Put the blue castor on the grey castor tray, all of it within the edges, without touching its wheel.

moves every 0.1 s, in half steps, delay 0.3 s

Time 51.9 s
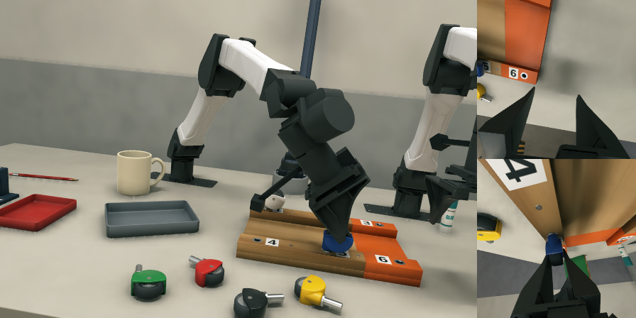C513 R548563397567574488522495597024 L594553393499600501598501480075

R495470491
hold
hold
R491522504508498503500
hold
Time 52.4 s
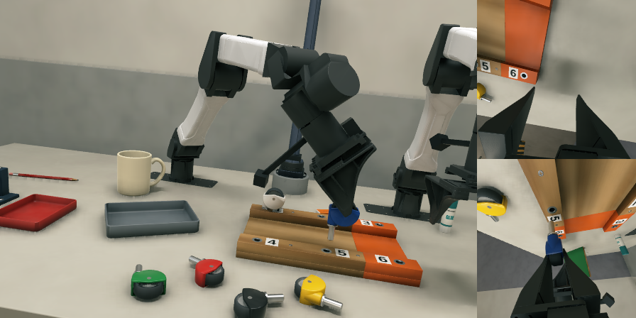C513 R548551395568572486522497597024 L594553393499600501598501480075

hold
R475516508503494507500
R453516518502488516500
R418514532502480527500
R382506544500474539500
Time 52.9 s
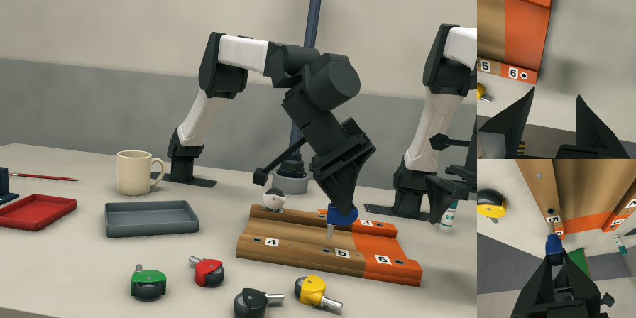C513 R548552396567574488522496597024 L594553393499600501598501480075

R353498553497470546500
R336480559494468550500
R333462561487466550500
R334452558485464549500
R337458555483464550500
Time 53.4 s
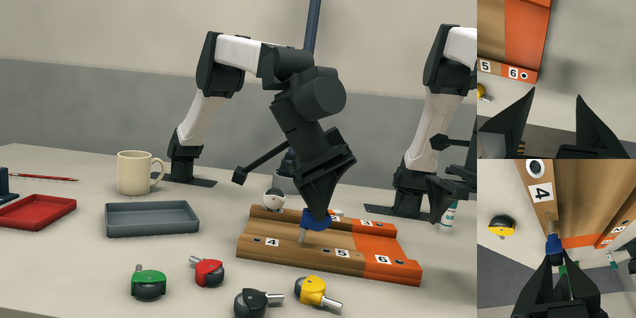C513 R533557401554584497512496599024 L594553393499600501598501480075

R335472556485464551500
R334486552487464554500
R333496550489466554500
R333500546487464554500
R335502545487464554500
